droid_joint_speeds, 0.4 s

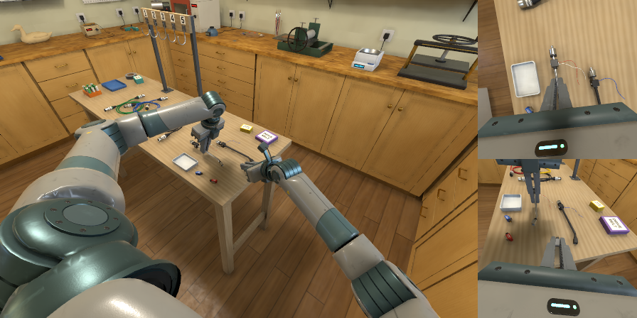R joints 51 -17 -68 64 -137 43 -3, 603 422 835, 27 78 -57, 95 -33 0, 11. L joints 46 65 -48 92 54 -97 -74, 568 622 839, 2 34 -94, 100 -4 1, 6. Torso joints 690. Camera 120 58 1422, 57 47 -67, 64 -77 0

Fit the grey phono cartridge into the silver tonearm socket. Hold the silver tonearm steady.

[-0.14, 0.18, -0.02, 0.66, -0.33, 0.35, 0.40, 1.00, 0.06, -0.12, 0.03, 0.18, 0.05, -0.27, 0.35, 1.00, 0.000]
